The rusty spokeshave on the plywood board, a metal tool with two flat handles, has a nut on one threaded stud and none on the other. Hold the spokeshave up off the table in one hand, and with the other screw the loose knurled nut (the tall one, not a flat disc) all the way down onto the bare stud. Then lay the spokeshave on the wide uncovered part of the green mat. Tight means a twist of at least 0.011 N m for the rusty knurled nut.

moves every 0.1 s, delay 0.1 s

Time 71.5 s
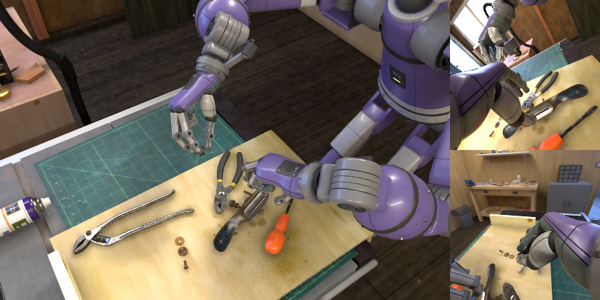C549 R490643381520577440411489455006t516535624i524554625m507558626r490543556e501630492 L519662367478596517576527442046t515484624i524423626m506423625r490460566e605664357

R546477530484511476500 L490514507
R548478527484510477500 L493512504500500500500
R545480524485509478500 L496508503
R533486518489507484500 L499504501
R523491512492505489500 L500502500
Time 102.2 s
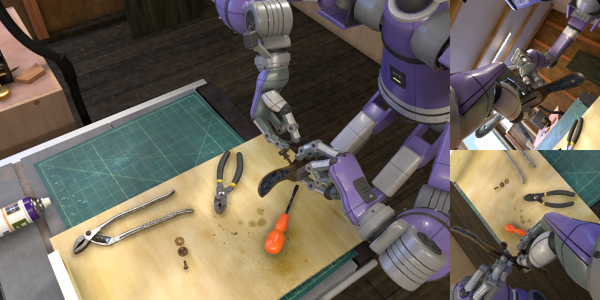C549 R530638378554537424458590513008t515534625i524557626m507558625r490540565e503615482 L536641363432549555509580441024t515471624i524434625m506429625r490457555e610676364

R501500499531520457500t501513496r500500497
R500500499530520458500
R500500500530521457500r500500497
R500500500529520458500
R500500500529521457500r500501497
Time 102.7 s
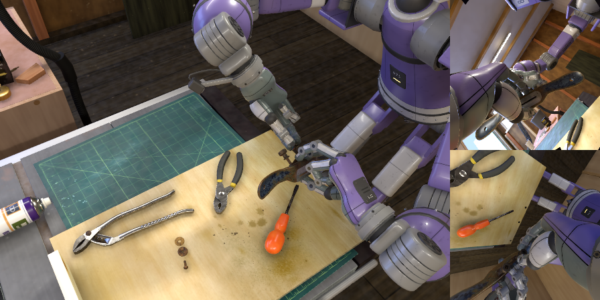C549 R530638377554537425542566563007t515535624i524557626m506557625r490541560e507618467 L536641363433549555509580441024t515471624i523434625m505429625r490457555e610676364

R500500499529520458500
R500500499529520458500e500524503
R500501500529521457500r500501498
R500501500530521457500
R499501501530521456500
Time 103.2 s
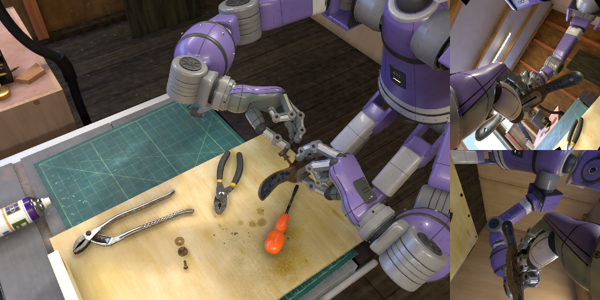C549 R530638377554537425583467544007t514535624i524556626m506557625r490542556e507634469 L536641363432549555509580441024t516471624i523434625m505430625r490457555e610676364

R500501500529521457500e492527538
R500501501529521457500
R500501501529521458500
R501501501529521458500 Lt501477492
R501501501529521457500
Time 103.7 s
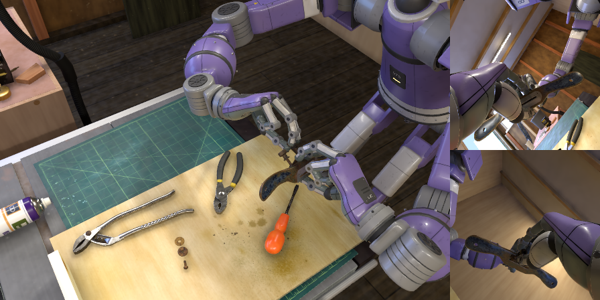C549 R530638377555537425542410486007t514535624i524557626m506557625r490542556e504644486 L536641363432549555509580441024t516471624i523434625m505430625r490457555e609676364

R501501501529521458500
R501501500530521458500
R501501500529521458500
R500500501529521458500
R500500501529520459500
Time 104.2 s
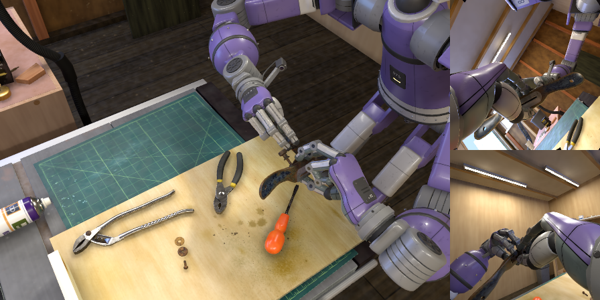C549 R530638377555536425457435437007t514535624i524557626m506557625r490542556e503646501 L536641363432549555509580441024t515471624i523434625m505430625r490457555e609676364

R501500500530521458500e496486487
R501500500531521458500
R501500500529519462500
R500500500518512476500
R500500500507504492500
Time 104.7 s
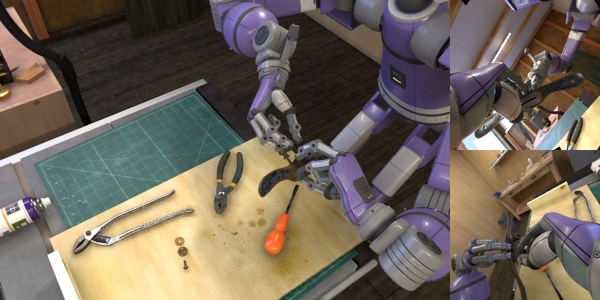C549 R530638378555536425417522450007t514535624i524557626m506557625r490542556e502639494 L536641363433549555509580441024t514471624i523434625m505429625r490457555e609676364

hold
hold
Rt500509497i499494498m500496498r500501500
Rt500503499i500498499m500499499r500501500
Rt500499500i500501500m500501500r500499500
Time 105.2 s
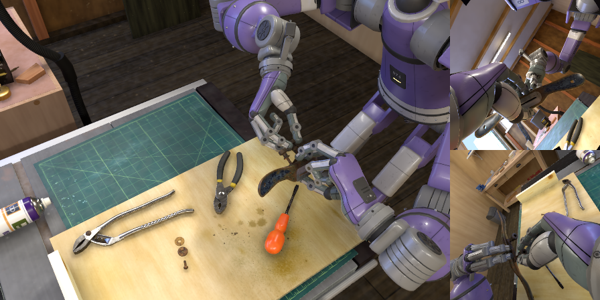C549 R530638378555537425417531454007t514535624i524557626m506557625r490543556e502638492 L536641363433549555509580440024t514471624i523434625m505429625r490457555e609676364

Rt500499500i499501500m500501500r500499500
Rt500498500i499502500m500502500
Rt500498500i500502500m500502500
Rt500495500i500507499m500505500r500500502
Ri500507499m500505500r500499505
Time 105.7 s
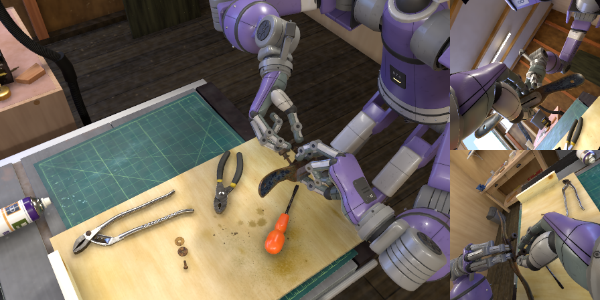C549 R530638378555537425417531454013t514532624i524561626m506560625r490542556e502638492 L536641363432549555509580441024t514471624i523434625m505429625r490457555e609676364

Ri499504499r500498507
Rt501499500r500498506
R500500500498499503500i500499500r500499505
R499500500487492517500r500500503e501508513
R499501500476483533500
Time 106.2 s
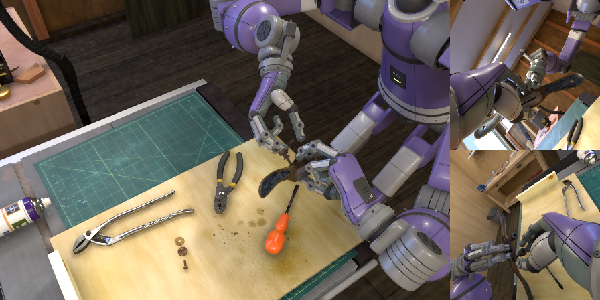C549 R530638377555537425416525451022t515528624i524566625m506565625r490540565e502639495 L536641363432549555509580441024t514471624i523434625m505429625r490457555e609676364

R499500501471479541500
R499500500470479542500r500500501
R500501500469479543500
R499501500469479543500
R499500500469479542500e500501488
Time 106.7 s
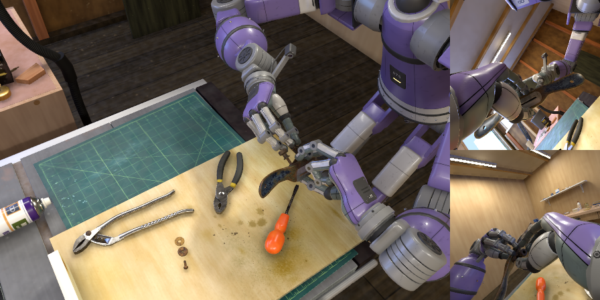C549 R530638377555537426447447434022t515528624i524565625m506565625r490540566e503646501 L536641363432549555509580441024t514471624i523434625m505429625r490457555e609676364

R500500500469479543500
R501501500469479543500
R500499499470479542500
R500499499470479542500
R500499499470478543500
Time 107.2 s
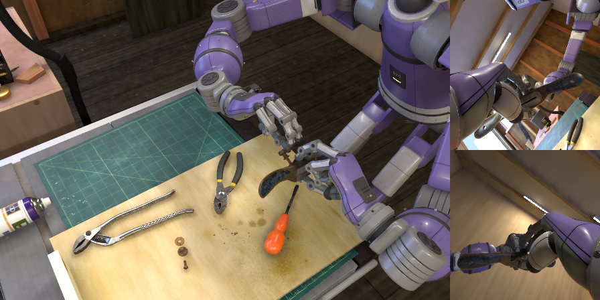C549 R530638377555537425538409483022t515528624i524565625m506565625r490540566e504644485 L536641363432549555509580441024t514471624i523434625m505429625r490457555e609676364

R500499499470479542500e505475456
R500498499470479542500
R501497499470479543500
R501497499470479543500
R501497499470480543500
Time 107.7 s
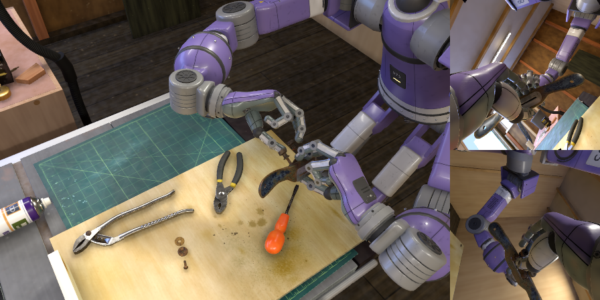C549 R530638377555536425583470547022t515528624i524565625m506565625r490540566e508631465 L536641363432549555509580441024t514471624i523434625m505429625r490457555e610676364

R501497500470480544500
R501498500471480543500
R501499500471479542500
R501500500471479542500e495480517
R500500501470480542500 Le500500500
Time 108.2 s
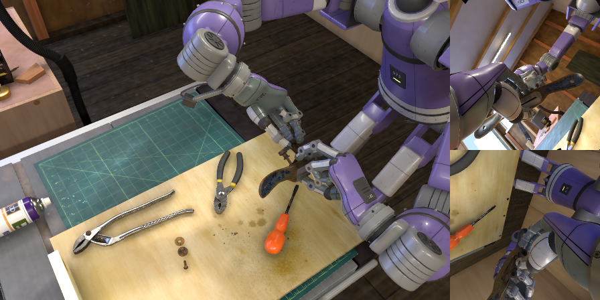C549 R530638377555537425553554565022t515528624i524565625m506565625r490540566e508620465 L536641363432549555509580441024t514471624i523434625m505429625r490457555e610676364

R500499501470480543500e491485528
R500501501470480543500 Le499502499
R501498501470479542500
R501499501470479543500
R500503501470480542500
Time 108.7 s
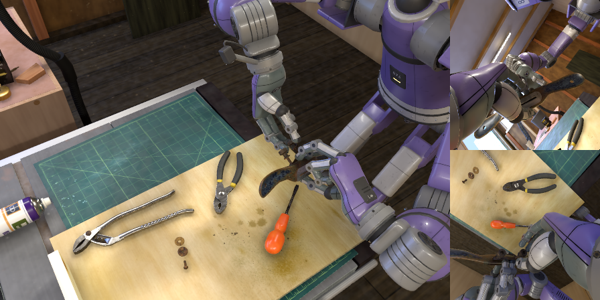C549 R530638377555537425462591517022t515528624i524565625m506565625r490540566e503613483 L536641363432549555509580441024t515471624i523434625m505429625r490457555e609676364

R500500500470480542500
R500500500470480542500
R500501501472481539500
R500501501482488525500
R500501500493496508500
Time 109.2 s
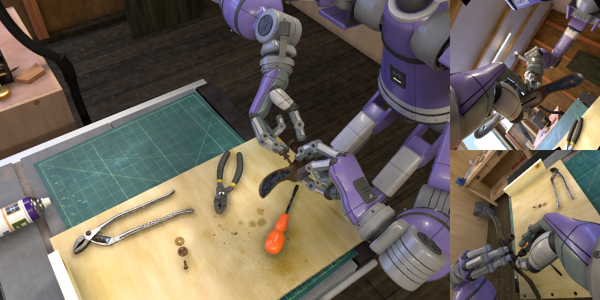C549 R530638378555538426417535456022t515528624i524565625m506565625r490540566e500622495 L536641363432549555509580441024t515471624i523434625m505429625r490457555e609676364

hold
R499501500500500499500
hold
hold
R499499499500500500500t500503500i500498500m501498500
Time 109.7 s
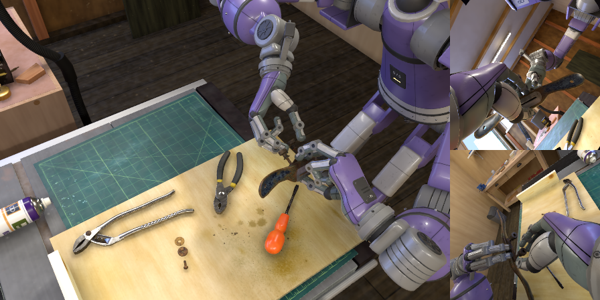C549 R530638378556537426417531454022t515528624i524565625m506565625r490540566e500622495 L536641363432549555509580441024t515471624i523434625m505429625r490457555e609676364

R498499499501499501500t500505500i500496500m501495500
R499499499i500496500m500495500
R500499500502501497500t500504500i500496500m500495500
R500500500513508482500t500504500i500496500m500495500
R500500499524516467500t500499500i500496500m500495500
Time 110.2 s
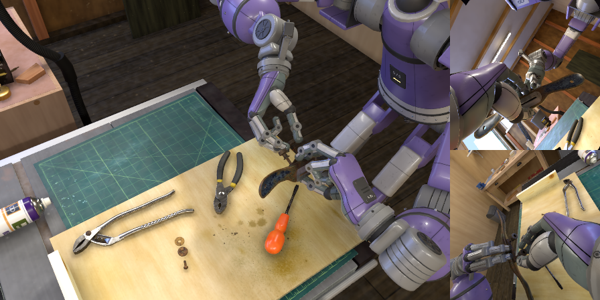C549 R530638377556538426418533454012t515533624i524561625m506559625r490540566e500622495 L536641363432549555509580441024t515471624i523434625m505429625r490457555e609676364

R501499499529520461500i500495500m500497500
R501499500531521459500i500495500m500500499
R501498500532521458500t501507499i499500500m500498499e507486469 Le500500499
R501499499531521458500t501512497i499499499m499496498r500501498
R501499499532521457500t502516495i498496497m499493497r500500497
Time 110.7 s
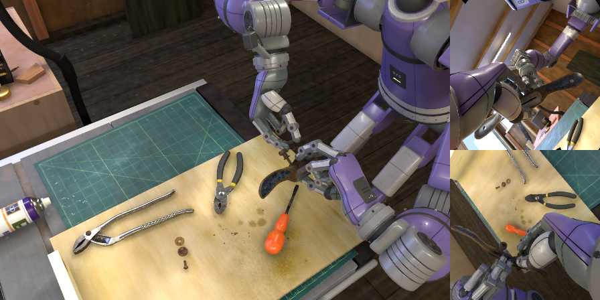C549 R530638377556538426456589512010t515532625i524557626m507557625r490540566e503613482 L536641363432549555509580441024t515471624i523434625m505429625r490457555e610676364

R500499499532521457500t501513496i499494497m499492497r500500497
R499500499531521458500i499493497r500500497
R499500499530521459500i499493498r500500497
R500500499531521458500r500500497
R500500499531521458500
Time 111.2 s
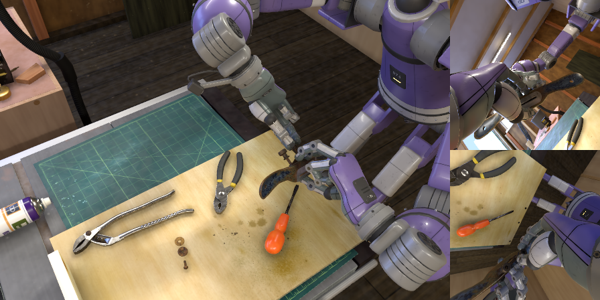C549 R530637377556538426540565564007t515535624i524558625m506556626r490540562e508616466 L536641363432549555509580441024t515471624i523434625m505429625r490457555e610676364

R500501499530521459500r500501497
R499501500530521458500
R499501500531521458500e495525511
R499501500531521458500t499512497r500501498
R500501500530522459500
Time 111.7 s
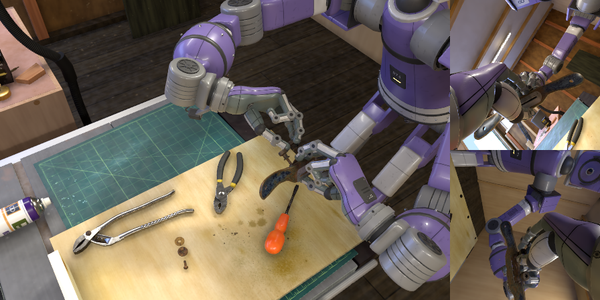C549 R529637377557538427582467546007t516535624i524558625m505555625r490541558e508631466 L536641363432549555509580441024t515471624i523434625m505429624r490457555e610676364

R500501500530522458500
R500501501530521458500
R500501501530521458500
R501501501530521458500
R501500501530522458500
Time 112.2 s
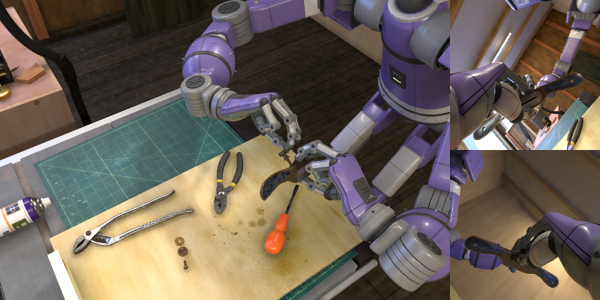C549 R529638377556538427543411487006t514535625i524558625m505555625r490542556e504642484 L536641363432549555509580441024t515471624i523434625m505430624r490457555e610676364

R500500500530522459500 Lt501476491i499507498
R500501500531521459500
R500501500531521458500
R500500500531522458500
R500500500531522459500
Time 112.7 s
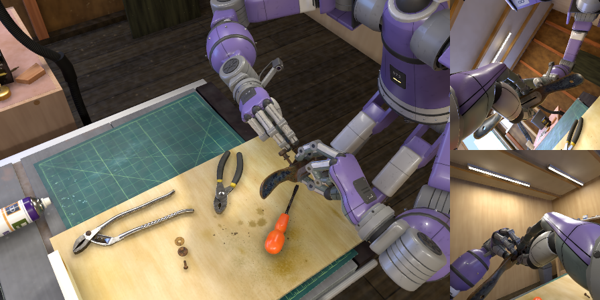C549 R530638377557537427452443433006t514535625i524557625m505555625r490542556e502642501 L536641363432549555509580441024t514470624i523434625m505429624r490457555e610676364

R501500500530521460500
R501500500531521459500
R500500500529520462500t502512495i498493497r500501499
R501500500519513476500
R500499499
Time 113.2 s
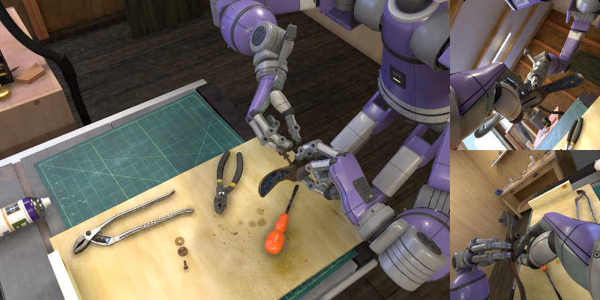C549 R530638377557537426418528451006t514535624i524558625m505555625r490543556e501635493 L536641363433549556509580441024t514470623i523434625m505429625r490457555e610676364

hold
Rt501508498i499495498m501497498
Rt501506499i499496499m500497499
R500500500t500502500i500499500m500499500
Rt500500499i500501500m499500500
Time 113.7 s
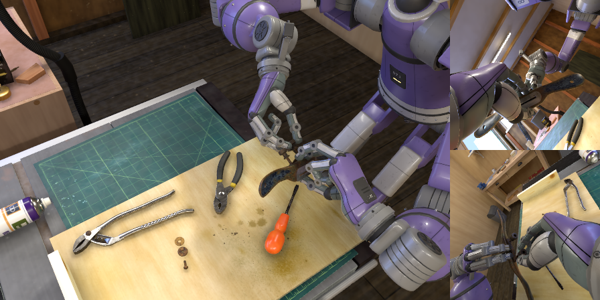C549 R530638377556537426418531453007t514534624i524558625m506555625r490543555e501635493 L536641363432549555509580441024t514470623i523434625m505429625r490457555e610676364

Rt500499500i500501500m500501500
R500500500501500500500t500499500i500502500m500502500
Rt500498500i500502500m500503500
R500500500500500500500t500496500i500505500m500507500r500499502
Rt501496500m500508500r500499505
Rt501498500r500497506
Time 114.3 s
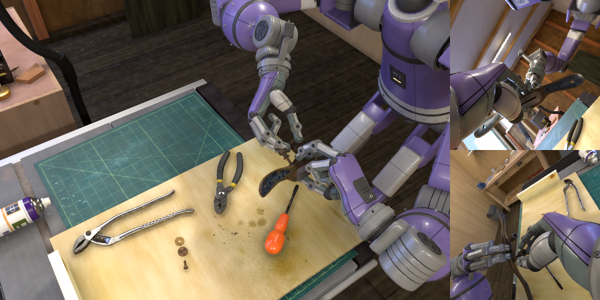C549 R530638377556538427418531453015t514531624i524561625m505560626r490543556e501635493 L536641363432549555509580441024t514470623i523434625m505429625r490457555e610676364

Rm501502500r500498506
R500500500498498503500r500499505
R500500500487491517500r500500504e501508512
R500500500476484532500
R499500501470480540500
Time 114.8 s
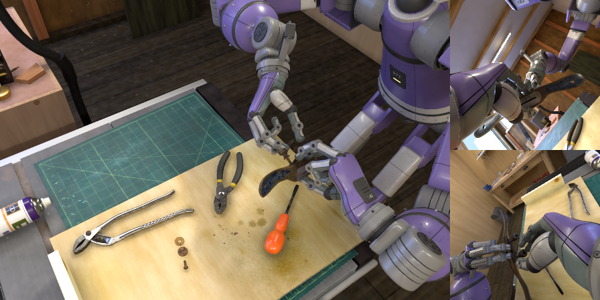C549 R530638377557538427419511443021t515529624i524564625m506565626r490540565e502638497 L536641363432549555509580441024t514470623i523434625m505429625r490457555e610676364

R499501500468479543500
R499501500469479542500
R499501500469479541500
R499500500468478542500e500501487
R500500500469478542500
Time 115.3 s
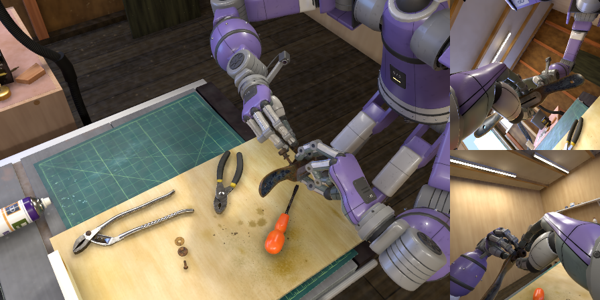C549 R529638377556538426471426440021t515529624i524564625m506565626r490540566e503643499 L536641363432549555509580441024t514470623i523434625m505429625r490457555e610676364

R501501500470478541500 Lt503477492
R500500499470479541500
R500499499469479542500
R500499499469478542500
R500498499470478542500
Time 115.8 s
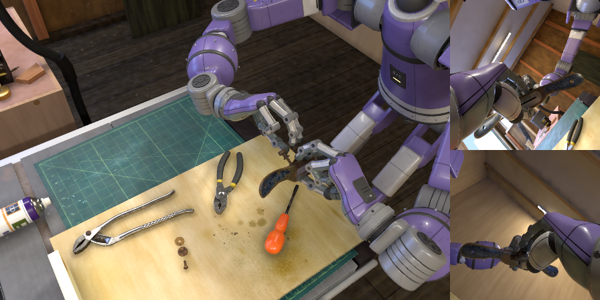C549 R529638377555538426546412489021t515529624i524564625m506565626r490540566e504642484 L536641363432549555509580441024t514470623i523434625m505429625r490457555e610676364

R501498499470478542500
R501498499470479542500
R501498499470479542500
R501497500470479542500
R501498500470478542500e504468493
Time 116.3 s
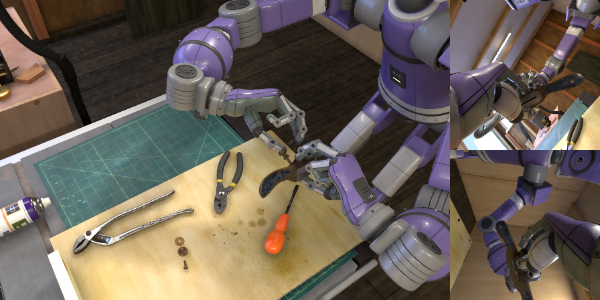C549 R529638377556537426583480552021t515529624i524564625m506565626r490540566e509629464 L536641363432549555509580441024t514470623i523434625m505429625r490457555e610676364

R501499500469478543500
R501499500470479542500
R501498501470479542500
R500499501469479542500
R500500501469479542500
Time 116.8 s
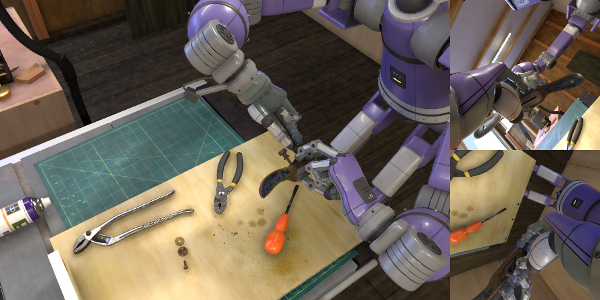C549 R530638377556538427529574560021t515529624i524564625m506565626r490540566e507615469 L536641363432549555509580441024t514470623i523434625m505429625r490457555e610676364

R500500501469479542500e491490530
R501500501470479542500
R500500501470480541500
R500500500470479541500
R500501500470479541500
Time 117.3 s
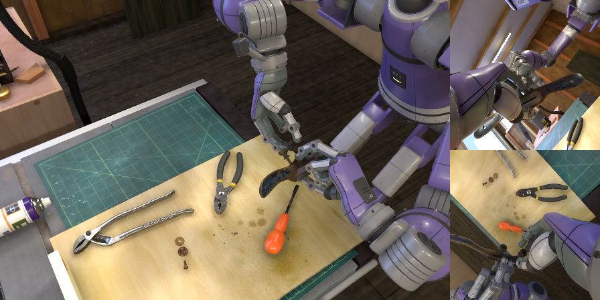C549 R530638377556538426453588510021t515529624i524564625m506565626r490540566e503613482 L536641363432549555509580441024t514470623i523434625m505429625r490457555e610676364

R500501500470480540500
R500500501471481538500
R500500501482488523500e498513517
R500501501
R500501500499500501500
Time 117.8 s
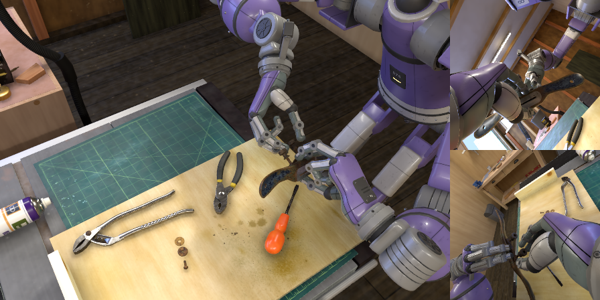C549 R530638377556538427418532454021t515529624i524564625m506565626r490540566e500621495 L536641363432549555509580441024t514470623i523434625m505429625r490457555e610676364

hold
hold
hold
hold
R499500499t500505500i500495500m500494500
R499500499500499500500
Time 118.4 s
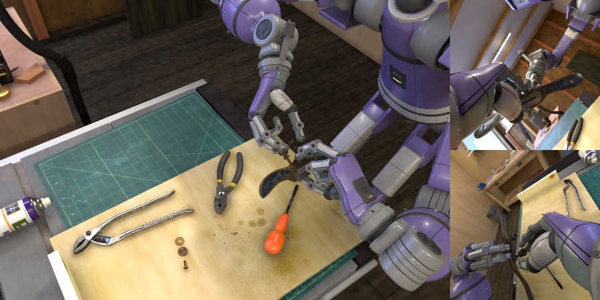C549 R530638377556538426417531453021t515529624i524564625m506565626r490540566e500621495 L536641363432549555509580441024t514470623i523434625m505429625r490457555e610676364

Ri500495500m500494500
R500499500502501497500t500504500i500495500m500494500
R499499500513509483500t500499500i500495500m500494500
R500499500525517467500i499494500m500499499
R501499500530521460500t501506498i499499499m500498498
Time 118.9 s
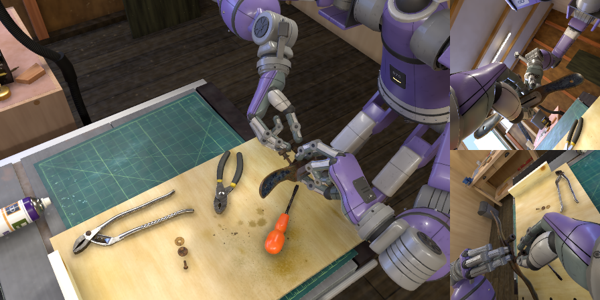C549 R530638377557538427424558471010t514531625i524556626m507556626r490540566e501617491 L536641363432549555509580441024t515470623i523434625m505429625r490457555e610676364

R501499500531521459500t501512497i499498499m500496498r500500498
R501499500531521459500t502516496i499496498m499493497r500500497
R500499499531521459500r500500497e508492469 Le501500500
R500499499531521459500t501513496i499494497m499492496r500500497
R500500499531521459500t501512496r500500497
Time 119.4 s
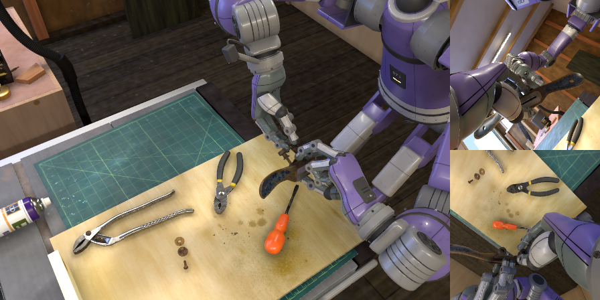C549 R530637377556538427481592533007t515535624i524557626m506557626r490540563e504612478 L536641363432549555509580441024t515470623i523434625m505429625r490457555e610676364

R500500499531521458500r500500497
R499500499530521459500
R499500500530521459500t501511496i498493498m500493497r500501497
R500500500530521459500
R500501499530521459500
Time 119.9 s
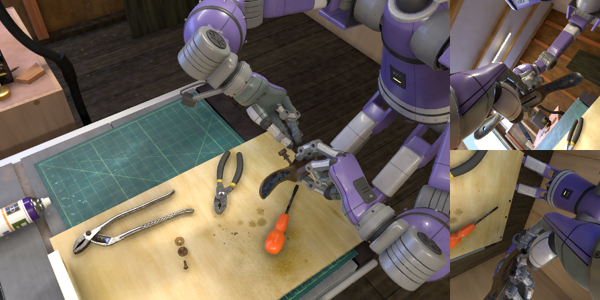C549 R530637377556538427561541568007t515535624i524558625m506556625r490541558e509618463 L536641363432549555509580441024t515470623i523433625m505429625r490457555e610676364

R499501499530521459500r500501499
R499501500531522458500e494527513
R499501500530521459500
R499501501530521459500r500501499
R500500501530522458500
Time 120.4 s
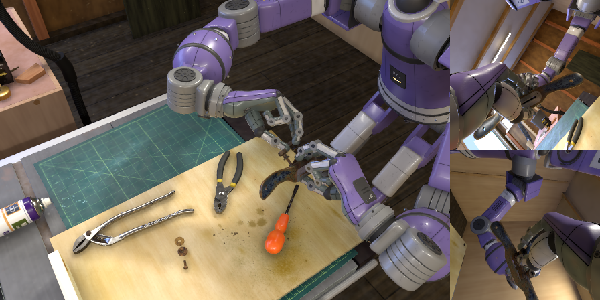C549 R529638376557539427579450535007t515535624i524558626m506556625r490542557e508631466 L536641363432549555509580441024t515470623i523434625m505429624r490457555e610676364

R500500501531522458500
R500501501530522459500e493517546
R500501501531522458500
R500501501530522458500
R501501501530522459500
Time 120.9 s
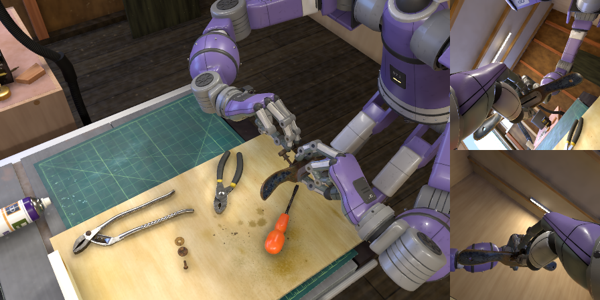C549 R529638377557538427511409461007t515535624i524557625m506555625r490543556e503643492 L536641363432549555509580441024t515470624i523433625m505429624r490457555e610676364

R501500501531522459500t500512496m500496498
R501500501531522459500
R501500501531522458500
R500501501531522459500 Lt500477491m501516493
R500500500532522459500
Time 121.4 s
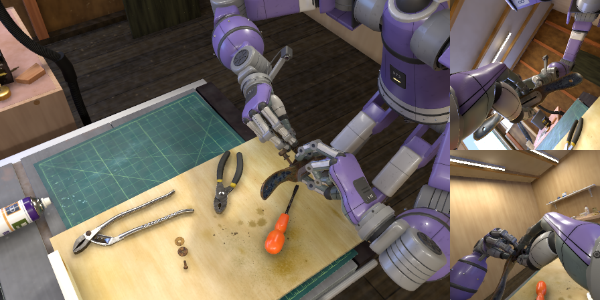C549 R530638377557537427440458432007t514535624i524557625m506556625r490543556e502642501 L536641363432549556509580441024t515470623i523433625m505429624r490457555e610676364

R500500500532522459500e496479480
R500500500529520463500
R500500500519513476500
R500500500
hold
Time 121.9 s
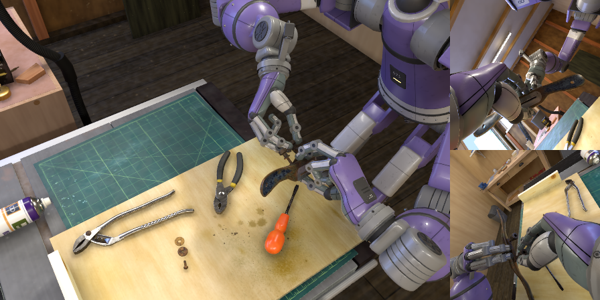C549 R530638377557538427418532453007t514535624i524556625m506557626r490543556e501634493 L536641363432549555509580441024t514470623i523433625m506429625r490457555e610676364

Rt502508498i499496498m500495498
Rt502506499i499497499m500496499
Rt500502500i500499500m500499500
Rt500500499i500501500m500501500
Rt500499500i500501500m500501500
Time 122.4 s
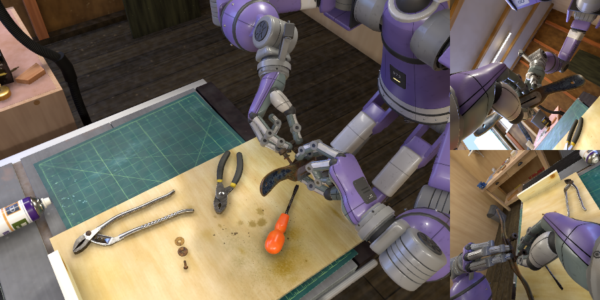C549 R530638377556538427418531453009t514533624i524557625m507557626r490543556e501634493 L536641363432549555509580441024t514470623i523434625m506429625r490457555e610676364

Ri500502500m500502500 Lt502478492
Rt500498500i500503500m500503500
Rt500495499i500506500m500507499r500499502
Rt501496500r500499505
Rt501498500r500499505
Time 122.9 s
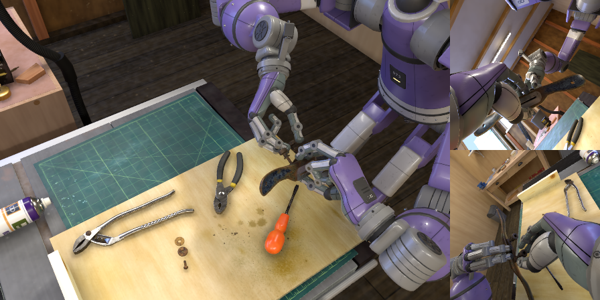C549 R530638377556538427418531453020t514529624i524563625m507564625r490542558e501634493 L536641363432549555509580441024t514470623i524434625m506429625r490457555e610676364

Rm500501500r500499506
R500500500498499502500r500499505
R500500500487491517500r500499504e501509512
R499500500475483533500 Lt503478492m500517492
R499501501469479540500
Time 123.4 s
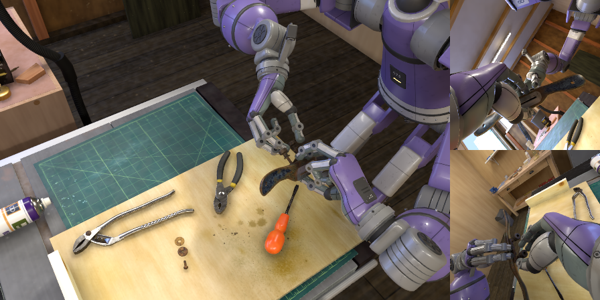C549 R530638377557538427419510442021t514528624i524564625m507565625r490540565e501636495 L536641363432549555509580441024t514470623i524434625m506429625r490457555e610676364

R499501500469479541500
R499501500468478543500
R499501500468479542500
R499501500468478542500e500502486
R500500500468478541500
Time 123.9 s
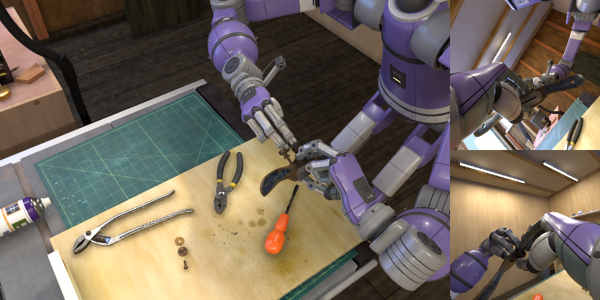C549 R530638377556538426471426440021t514528624i524564625m507565625r490540565e502642500 L536641363432549555509580441024t515470623i524434625m506429625r490457555e610676364

R500501500469478542500
R500500500469479542500
R500499499469479541500
R500499499469478542500e505482454
R500499499469478542500
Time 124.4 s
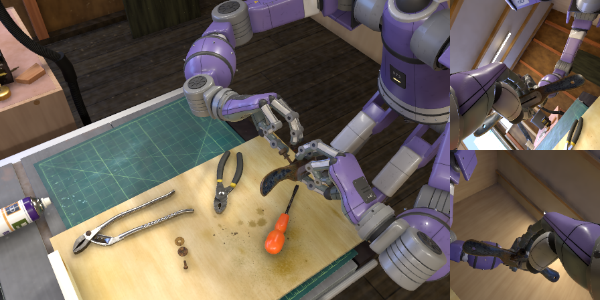C549 R529638377557537427559420505021t514528624i524564625m507565625r490540565e505640478 L536641363432549555509580441024t515470623i524434625m506429625r490457555e610676364

R500498499470479541500
R501498499469479542500
R501498499469479542500
R501498499469479542500
R501498500470479542500e503467492
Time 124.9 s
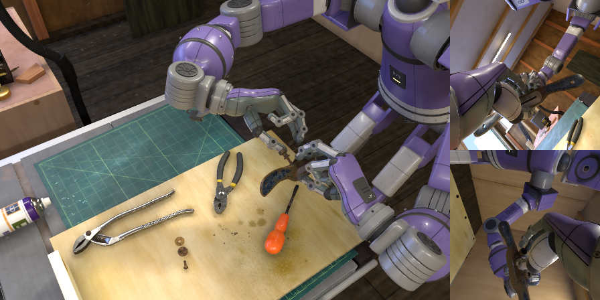C549 R530638377557537426581489557021t514528624i524564625m507565625r490540565e509629463 L536641363432549555509580441024t515470623i524434625m506429625r490457555e610676364

R501498500470479543500 Lt504477492
R501499500470479542500
R501499501469479542500
R500499501469479541500
R500499501469479541500
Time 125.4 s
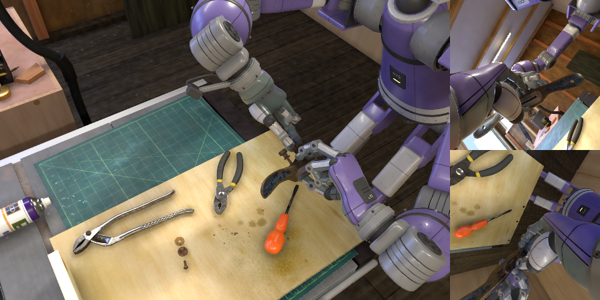C549 R530638377557537427520580556021t514528624i524564625m507565625r490540565e507614469 L536641363432549555509580441024t516470623i524433625m506429625r490457555e610676364

R500500501470480541500
R500500501469479542500
R500500501469479541500e492499532
R500501500470480541500
R500501500469480541500
